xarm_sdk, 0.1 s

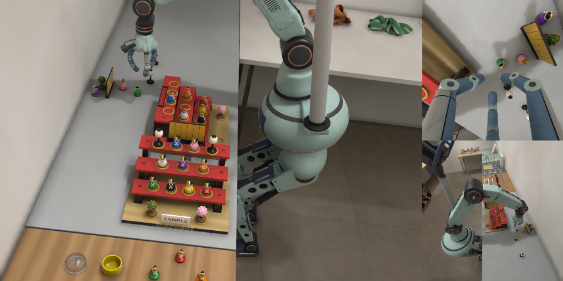R 492 18 863, -2 1 -100, 38 -93 -1, 34, tips 0 -25 146, 22 13 147, -22 13 146. Base. Camera 280 1530 1808, -3 -77 -63, -99 -5 11
arm.set_servo_cartesian([491.7, 17.7, 863.0, -179.3, 0.7, 22.2])
arm.set_gripper_position(206)
arm.move_thumb(0.0, -25.1, 146.1)
arm.move_index(22.0, 12.5, 146.5)
arm.move_middle(-21.6, 12.8, 146.3)
base.move(0.0, 0.0, 0.0)

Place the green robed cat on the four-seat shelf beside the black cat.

arm.set_servo_cartesian([508.5, 9.0, 834.9, -179.6, 0.3, 31.4])
arm.set_gripper_position(204)
arm.move_thumb(0.0, -25.2, 146.1)
arm.move_index(22.4, 12.3, 146.5)
arm.move_middle(-21.7, 12.9, 146.3)
base.move(0.0, 0.2, 0.0)
